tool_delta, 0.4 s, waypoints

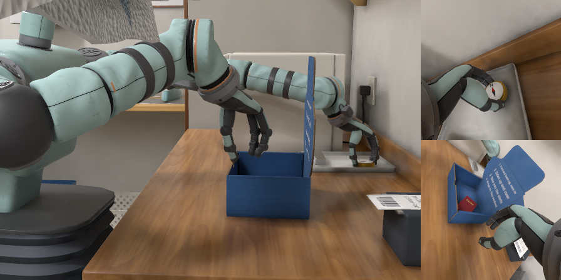R 55 166 847, 7 100 5, 79 -8 61, 29, tips 13 18 104, 18 60 105, 4 60 105. L 383 279 1308, 8 98 -16, -90 0 -45, 43, tips 13 -11 104, 18 -67 105, 3 -68 105. Base. Camera 298, 0 17 99, 100 0 0

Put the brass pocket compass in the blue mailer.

R500500500500500500501t500500500m501501500 L520529414499500506485t501480496i499514498m500508498 B500500500
